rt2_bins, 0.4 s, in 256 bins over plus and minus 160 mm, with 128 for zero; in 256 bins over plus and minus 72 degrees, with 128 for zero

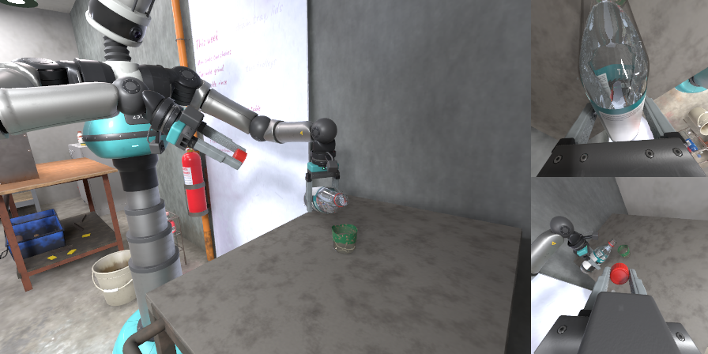R 414 75 1014, 44 69 -58, 50 -72 -47, 33. L 423 368 816, -9 6 -99, -57 -82 0, 65. Camera 842 -251 1100, -71 66 -24, 70 72 -7

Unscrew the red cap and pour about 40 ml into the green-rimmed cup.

0 128 128 128 128 128 128 255 126 130 123 133 135 128 60
